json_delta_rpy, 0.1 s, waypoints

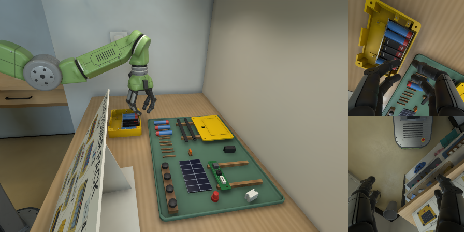R 378 -91 962, 0 0 -100, 0 100 0, 126, tips 18 -74 147, 18 74 147, -18 74 147, -18 -74 147. L 352 565 879, 4 -2 -100, 38 93 0, 22, tips 19 19 146, 18 -19 146, -18 -19 147, -18 19 147. Base. Camera 815 51 1237, -45 75 -49, 84 54 5

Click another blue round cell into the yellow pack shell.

{"right": {"position": {"x": 0.1, "y": 0.2, "z": -0.1}, "rotation": {"roll": 0.1, "pitch": 0.0, "yaw": 0.0}}, "left": {"position": {"x": 43.6, "y": 0.0, "z": -1.1}, "rotation": {"roll": -0.4, "pitch": -1.7, "yaw": -40.4}, "grip": 0.17, "thumb": {"thumb_x": 0.0, "thumb_y": 0.1, "thumb_z": 0.0}, "index": {"index_x": 0.0, "index_y": -0.1, "index_z": 0.0}, "middle": {"middle_x": 0.0, "middle_y": -0.5, "middle_z": 0.1}, "ring": {"ring_x": 0.0, "ring_y": 0.1, "ring_z": -0.1}}, "base": {"forward": 0.4, "left": 0.2, "turn_left": 0.0}}
